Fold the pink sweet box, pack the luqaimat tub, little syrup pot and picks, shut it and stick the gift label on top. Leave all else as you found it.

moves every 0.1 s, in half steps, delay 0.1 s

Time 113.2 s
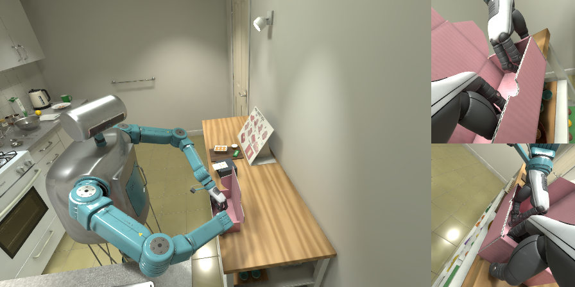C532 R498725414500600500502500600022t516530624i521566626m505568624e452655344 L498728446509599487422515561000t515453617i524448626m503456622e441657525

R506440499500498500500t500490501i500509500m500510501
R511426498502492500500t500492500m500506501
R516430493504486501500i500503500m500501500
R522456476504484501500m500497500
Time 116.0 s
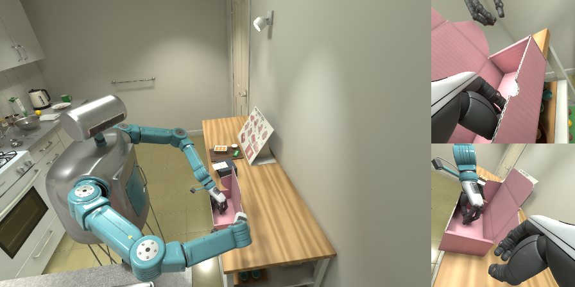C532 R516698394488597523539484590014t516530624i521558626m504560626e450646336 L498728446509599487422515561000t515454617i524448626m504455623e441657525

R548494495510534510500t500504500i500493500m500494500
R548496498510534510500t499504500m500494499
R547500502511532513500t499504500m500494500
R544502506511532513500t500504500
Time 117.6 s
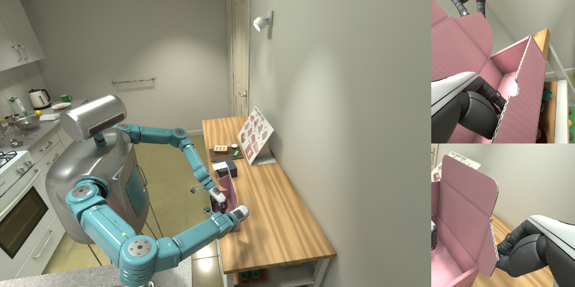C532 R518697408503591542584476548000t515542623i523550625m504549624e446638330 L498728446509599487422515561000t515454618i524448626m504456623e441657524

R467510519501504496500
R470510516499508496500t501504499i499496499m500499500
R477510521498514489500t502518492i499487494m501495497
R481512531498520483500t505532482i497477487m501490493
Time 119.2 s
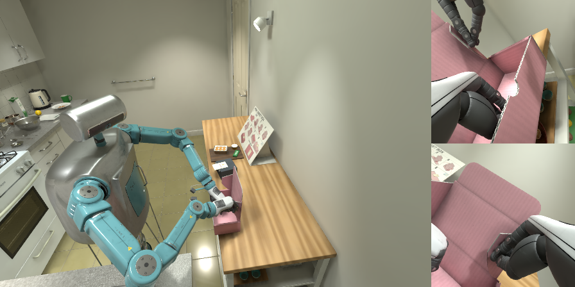C532 R511699422534587535586456527000t513547620i523546624m503548625e443660334 L498728446509599487422515561000t515454618i524447626m503456623e441657525

R499496451503480523500
R495482448502484517500i502504501
R490476453502488511500t498495501i502505501 Lt497504501
R494484472t498494501
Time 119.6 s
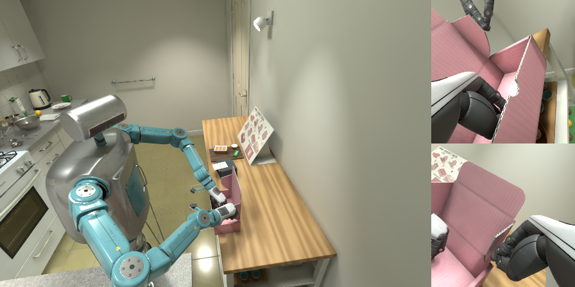C532 R508697411517590540587467538000t513546619i523546624m503548624e440648325 L498728446509599487422515561000t515454618i524448626m504456622e441657524

Rm499503502
Rt497494501i502506502
Ri503506502
Rt499499500i502504501m500500499
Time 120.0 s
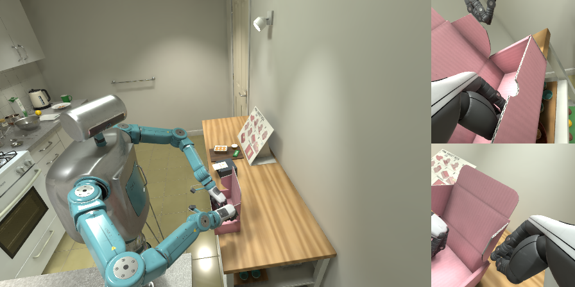C532 R508696409515590540586468539000t511542620i524548625m502551626e438644323 L498728446509599487422515561000t515454618i524448626m504456622e441657524

Rt502514495i499493497m501495497
R504474501498506502500t503510497i498495498m501498497e504480499
R506434501495514503500t501496501i500509502m500507500
R512412509493520503500t501482503i501523504m500514501
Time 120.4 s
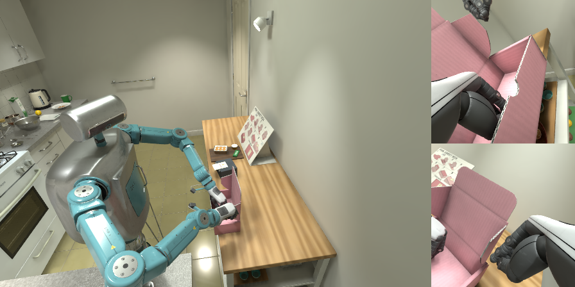C532 R508692409516591539588469537000t511545619i523543623m503551625e439642323 L498728446509599487422515561000t515454618i524448626m504456622e441657525

R522410521491520502500t501479503i501524503m499514501
R530418538491520502500t501485503i500518502m501511501
R538424550491522502500i499508500
R540438558491524502500t501498501i498502499e557464572 Li501496501
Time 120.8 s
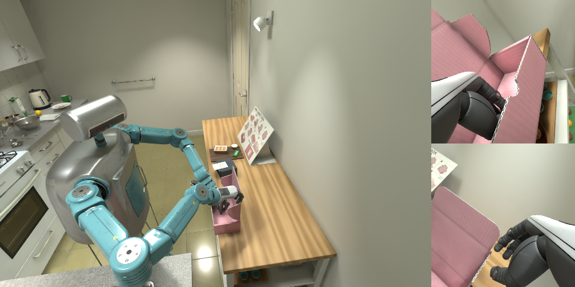C532 R513673414519593531593473525026t512526622i524568628m503567626e444635327 L498728446509599487422515561000t515454618i524448626m504456622e441657525

R541454565491528502500t501500501m501501499e557464585
R533484555492524500500t501501501
R521514535494514499500t501501501
R513534517498506500500
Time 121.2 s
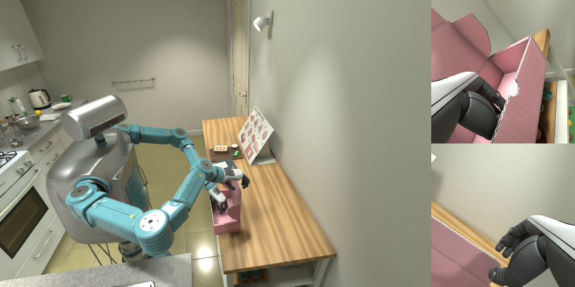C532 R520666426523595521596475510028t513525624i522568626m504568625e456628344 L498728446509599487422515561000t515454618i524448626m504456622e441657525

R510540508t501501500i499499499
R509530504t502501500m500499500
hold
hold
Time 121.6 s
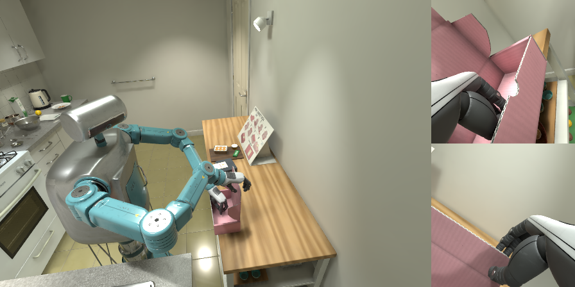C532 R521672428523595520596475509026t515526624i521567625m504568625e457632348 L498728446509599487422515561000t515454618i524448626m504456622e441657525

R502502500
Rm500499500
Rt500504500i500496500m500495500
hold
Ri500496500m500495500
Rt500503500i500495500m500495500
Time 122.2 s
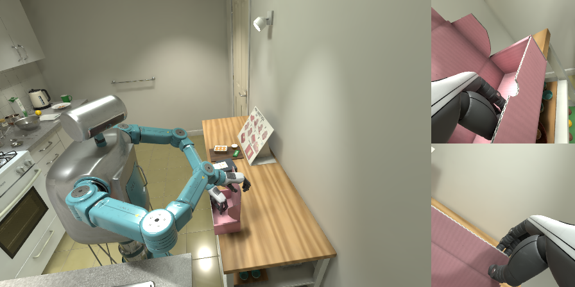C532 R521672428523595521596474509020t515529624i521564625m504564625e457632348 L498728446509599487422515561000t515454618i524448626m504456622e441657525

Rt500503500m500495500
Rt500503500i500495500m500495500
Rt500503500i500495500m500495500
Rt500503500i500495500m500495500
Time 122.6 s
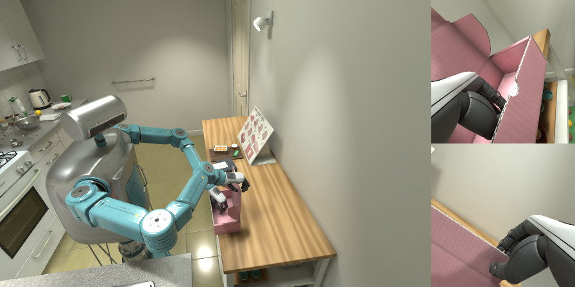C532 R521672428523595521596474509011t516532624i521559625m504558625e457632348 L498728446509599487422515561000t515454618i524448626m503456622e441657525

Rt499503500i500495500m500495500
Rt499504500i500495500m500496500
Ri500495500 Li501497501
Rt500501500i500497499
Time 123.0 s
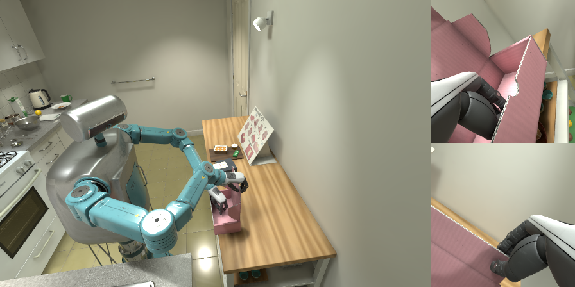C532 R521672428523595521596474509002t515535624i521554626m504552626e457632348 L498728446509599487422515561000t515454618i524448626m503456622e441657525

Rt501510497i499493497m500496498
Rt502519492i499488494m501493496
Rt503525489i498485493m501491495 Lt496504502
Li500498501
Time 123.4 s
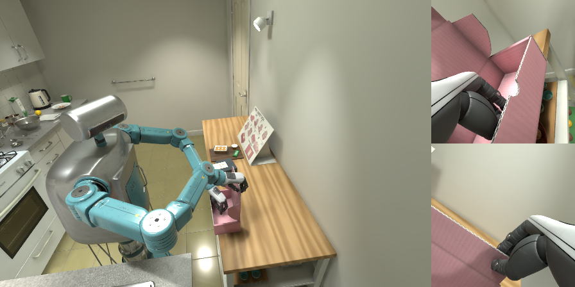C532 R521672428523595521596475509000t515538624i522551625m504551625e457632348 L498728446509599487422515561000t515454618i524447626m503455623e441657525

Rm500491495
hold
Ri498485492 Li500499500
hold
hold
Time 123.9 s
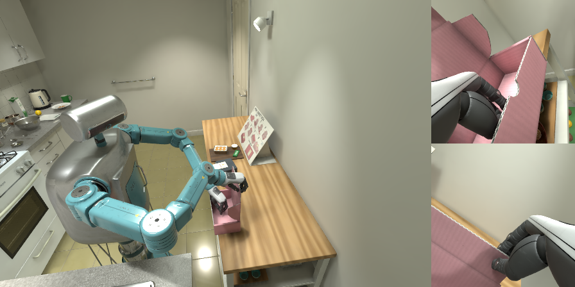C532 R521672428523595521596475509000t515538623i518551625m504551625e458632348 L498728446509599487422515561000t515454618i524447626m503455623e441657525

hold
R500502498498502489500
R495506497498506473500 Li499500500m499494503
R489510495500506463500
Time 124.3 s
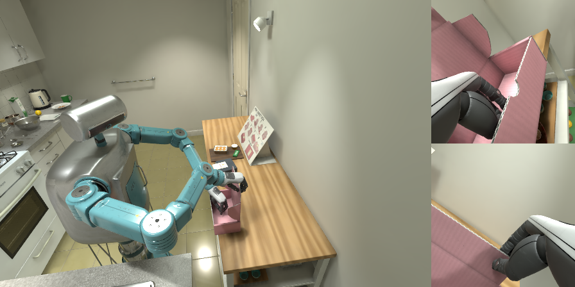C532 R521672428529594520595469508000t514538623i517551624m504551625e457633348 L498728446509599487422515561000t515454618i524447626m503455623e441657525

R487512495501502461500 Li499501500
R487514495501500461500e492532490
R487516495501500461500 Lt496504502
R487518495501498461500t503522491i503483493m501490495
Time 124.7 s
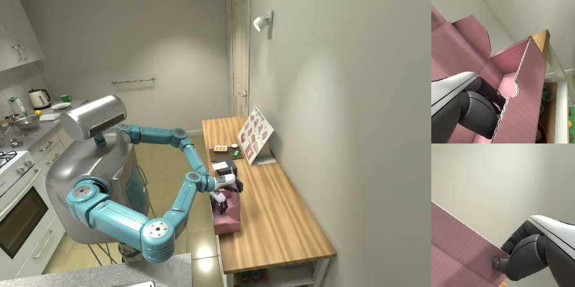C532 R518673428555581520582443507000t514539623i517552624m503551625e456639345 L498728445509599487423515561000t515454618i523447627m503454623e441657525

R485520495501496461500
R485522495501496461500
R485524495501496461500t502521491i502481491e487540495 Lm499495503
R483528494503494460500e486540497
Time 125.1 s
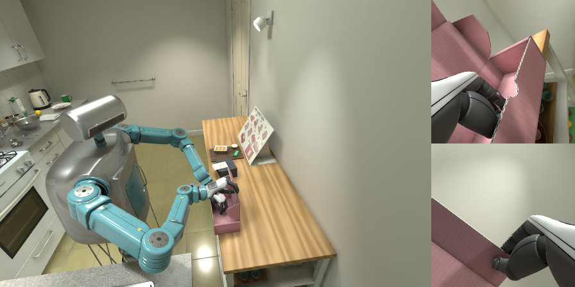C532 R515673427575562523562422508000t515539623i517553625m503551626e453648343 L498728445509599487423515561000t515454618i523447627m503454623e441657525

R481532494503494460500e486544499
R480550496502494464500t499521491i498484493e484552507
R482570498504492466500e484556515 Li500501499
R506574501501494478500
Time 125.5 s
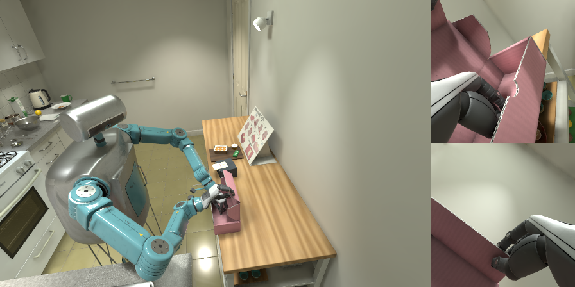C532 R510678426588538528537407508000t517540623i524552625m503551626e450656343 L498728445509599487423515561000t515454618i523447627m503454623e441657524

R545562508
R563546510t499523490i496487494m502489494
R552540508 Li499502500
R508520502497500512500
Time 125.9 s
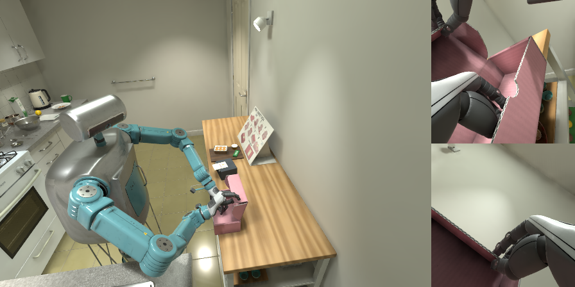C532 R518686427591529529528404507000t515538624i524550625m502553626e450663348 L498728445509599487423515561000t515454618i523446626m503454623e441657524

R460492495498502520500e496482470
R448474494495504530500e496468462 Li499502499
R464468496496506538500e499460467
R492466500495506542500e506456481 L499524506503498503500
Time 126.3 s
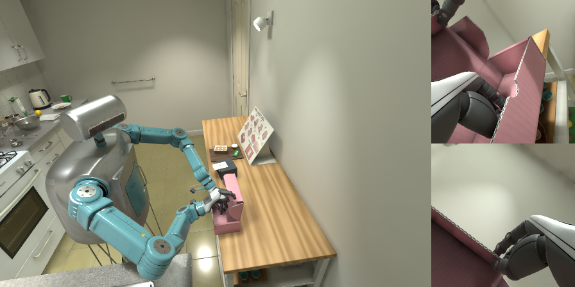C532 R511682426587541527540409508000t515537624i523550625m502551625e450660345 L498728445509599487423515561000t515454618i523447626m503454623e441657525

R512464503495506540500e512452490
R516474504496504528500
R508490502499502514500
hold
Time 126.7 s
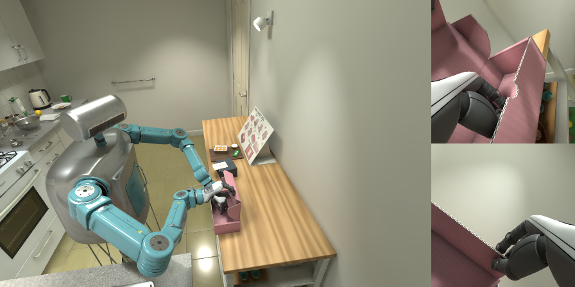C532 R512676426576561522561421509000t515538624i523550625m502550625e452651342 L498728445509599487422515561000t515454618i523447626m503454623e441657524

hold
R504500501t500522491 L496514507i499503499
Rt500510497i498495498m501496498 L496506507
Rt500499500i500501500m500501500 L498496508
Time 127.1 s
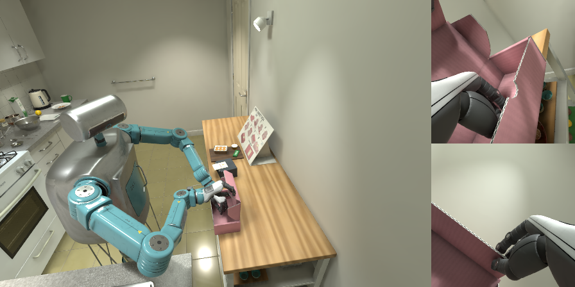C532 R512676426575562523562422508000t515538624i523550625m502550625e452650342 L498728445509599488422515561000t514454618i522447626m503453624e441657525

R498500500t500499500m500501500 L499482506
R485490495t500498500i501501500m500502500 L498458502
R471478491t500498500i501502500m500502500 L498438500
R465472490t500497500i501504500m499504500 L496430499t498510502m500499500
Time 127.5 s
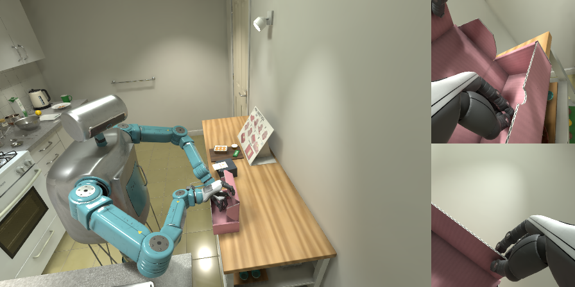C532 R510675426575562523562422508002t515535624i524552625m502552625e452650341 L497722446508599488422513561000t512457620i522449625m502449626e441654526

R462476487t500491500i500512500m500513500 L491434502i500501500e504456517
R450502478498492510500t500488500i499515501m500515500e481486465 L474448515497494497500t500508502e488478536
R434532473494484519500t500492500i498512500m502512500e466488449 L453464528492486492500t502504501m501500500e469508557
R430556474496482520500t500498500i498506500e460502450 L440476531489482487500t502502501
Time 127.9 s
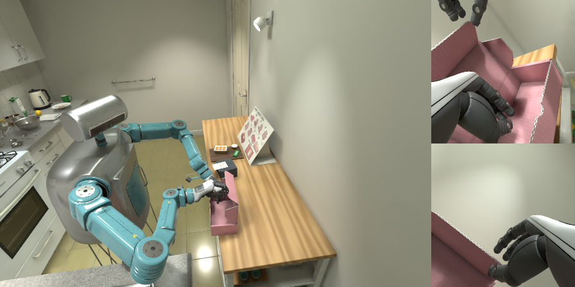C532 R500673422572565525565425512024t515525624i523564625m502565625e449648336 L494709448510599487420516558002t510466622i522450625m502449626e441646531

R435572481496484520500i498502500m502502500e464514461 L436486531489482487500t502505501m501501499
R444580485496484518500m501500500e468518470 L439500527488482489500t503489497i498510496m501506497
R451586489496486516500e472522477 L443510524488480489500t505473489i497520490m501511494
R457590492496486516500e477524485 L449520519489480487500t506463481i497525485m501513492
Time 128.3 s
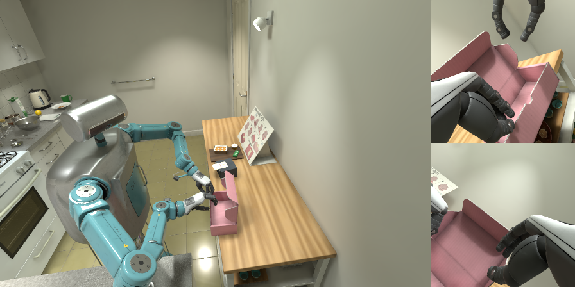C532 R486688418559575530572434522028t515525624i521568625m504568625e441650328 L481707454522596481415528545000t513464621i521455624m504452624e430654544

R460592495496486516500e480524489 L457530517489482487500t505472485i498520487m501509494
R468594495496486518500e485522495 L472540514488482489500t504481491i499514492m501505497
R478596497496484518500e492518500 L487546513489482487500t503489495i500509495m499504498
R496598499496482520500 L506556512490482488500t502496498i501504498m498501499
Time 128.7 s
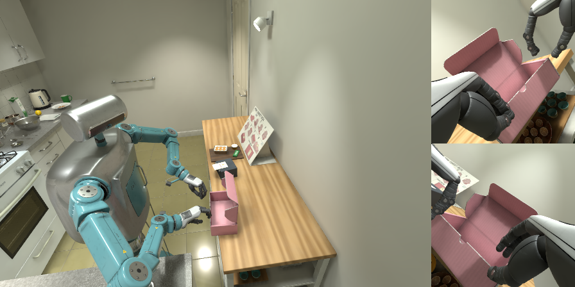C532 R478708418546582534576444532028t515525624i521568625m504568625e437655325 L473713458533591476413539529000t512458620i520455623m505453624e420666547

R510590502495482521500 L517558508490484490500t502504501i503500501m499499501
R510556500 L514538503494490492500t501509502i505496502m499497502
R504520501499496506500 Lt500509502
hold
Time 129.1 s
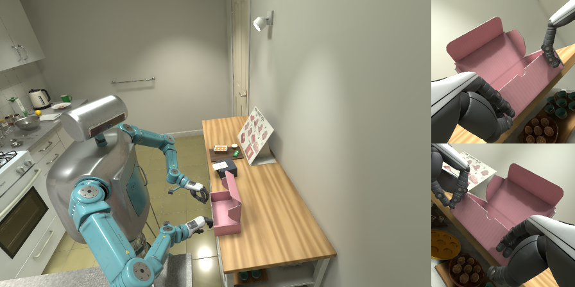C532 R478724418533587536579453541028t515525624i521568625m504568625e437658327 L476722459541587474413546519000t513464621i522452625m503451625e414676545

Lt502487496i499509496m501504497
Lt505471488i497520490m502510494
Lt506465482i496523486m502512492
Lt505475486i497517489m501509494
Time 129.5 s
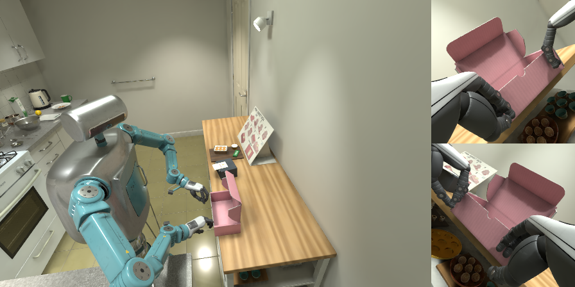C532 R478724418533588536579454541028t515525624i521568625m504568625e437658327 L476722459541587475413546519000t512458619i521456623m504453624e414676545

R498498500 L498500502t504483491i500513492m500506496
Lt503491496i501506497m499504498
R500500500 Lt502499499i502502500m499502500
Lt502506502i502497502m501499501
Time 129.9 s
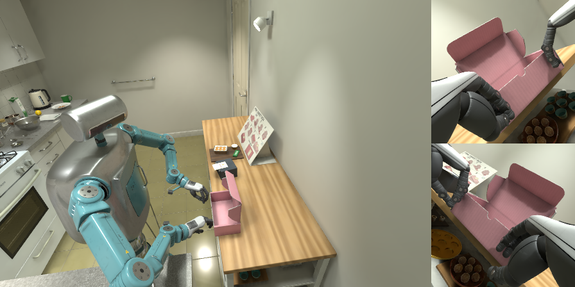C532 R478723418533588536579454541028t515525624i521568625m504568625e437658327 L475722459541587475414546519000t512456618i523457622m503452624e413676545

Lt500512503i499492503m500497501
Re494506499 Lt500510503
Re479522493 Lm500499501
Re466534488 Lt502487496i499508497m501505498
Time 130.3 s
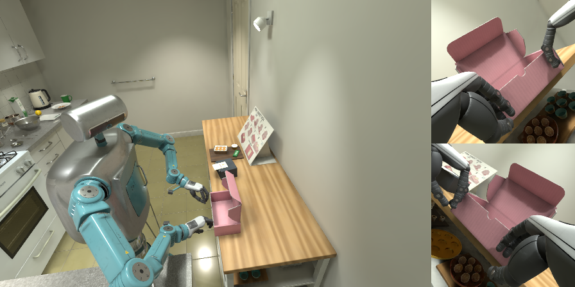C532 R478724418533588535579454541028t515525624i521568625m504568625e437658327 L475722459541587475413546519002t513467621i523450625m503449625e413676545

Re460536487 Lt504471487i497520490m501511494
Re459536491 Lt506465482i496524486m501513492
Re461536493 Lt505475487i498518489m502509495
Re462536496 L500500500t504484492i500513493m502506497
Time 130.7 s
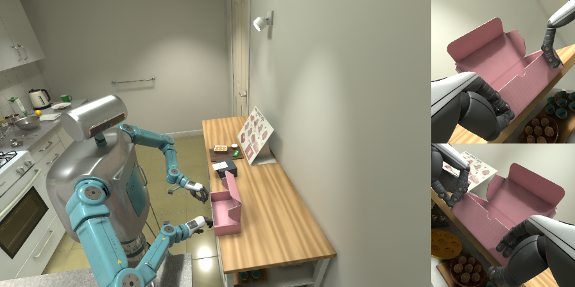C532 R478724418533588535579454541028t515525624i521568625m504568625e429665324 L475722459541587475413546519000t512456619i520456623m504453624e413676545

Re462536497 Lt503491495i501507496m499504497
Re461534501 Lt502498499i503502500m499502499
Re460534503 Lt501506501i502496502m500499500
Re460536505 Lt500512503i500491504m500497502
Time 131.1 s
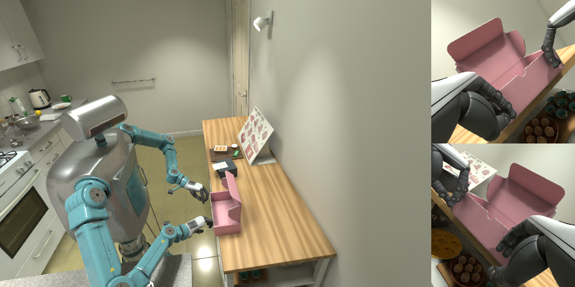C532 R478723418533588536579454541028t515525624i521568625m504568625e421673324 L475722459541587475414546519000t513457619i524456623m503452624e413676545

Re459536507
Re459534511 Lt500507502i500495502
Re469524509 Lt502487496i499508496m501505497
Lt504471488i497519490m501511494
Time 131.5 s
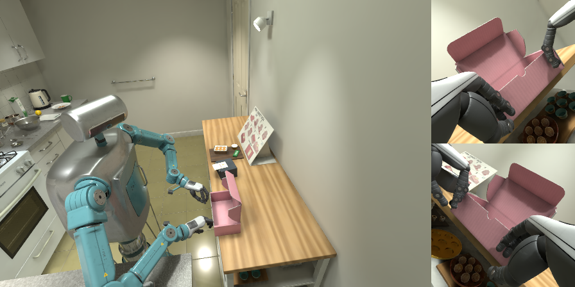C532 R478723418533588536579454541028t515525624i521568625m504568625e412680325 L475722459541587475414546519002t513467621i523450626m503449626e413676545

Lt506465482i496523486m501513492
R500500500 Lt505474486i498517489m502509494
Lt505483491i501513493m502506496
L500500498t504490495i501506497m499505497
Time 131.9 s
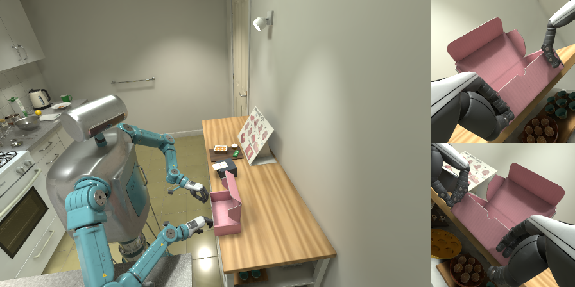C532 R478723418533587536579454541028t515525624i521568625m504568625e411681326 L475722459541587475413546519000t511456618i520457622m504452624e413676545

R506500493 L506500493t503497498i503501500m500503499
R511500486500502500500 L513500487t502505501i503497502m500500501
R514500483 L518500484500502500500t500512503i501491504m500497502
R514500483500502500500 L518500484
